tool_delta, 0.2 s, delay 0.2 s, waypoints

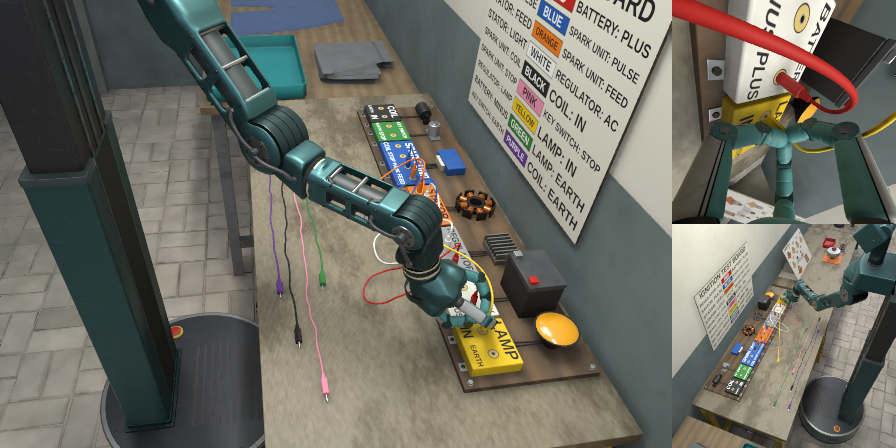R 271 685 572, 80 59 -8, 59 -81 -5, 0, tips 0 -5 134, 9 5 138, -9 5 138. Base. Camera 755, 2 65 76, 100 -3 0

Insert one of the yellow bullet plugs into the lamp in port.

R501485507504500500501t500509494i481489483m519489482 B500500500
